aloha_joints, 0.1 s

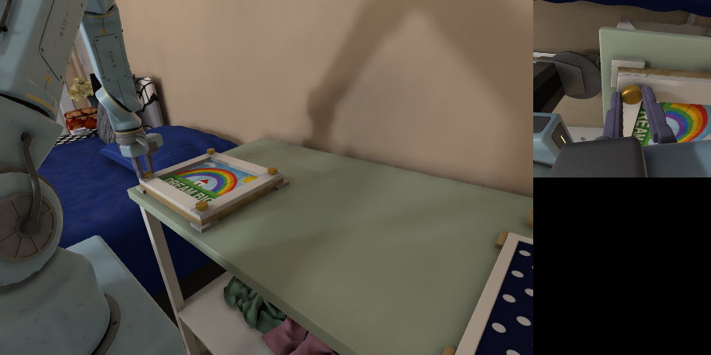R joints -37 39 21 112 -33 39 -44, 348 377 54, 0 0 -100, 95 30 0, 23. Torso joints 472. Base. Camera 106 -381 341, 60 67 -42, 71 -70 -10
[-0.651, 0.679, 0.363, 1.953, -0.584, 0.678, -0.766, 0.32, 0.472, 0.000, 0.000, 0.000]

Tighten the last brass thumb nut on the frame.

[-0.758, 0.669, 0.232, 1.936, -0.444, 0.661, -0.358, 0.26, 0.472, 0.000, 0.000, 0.000]
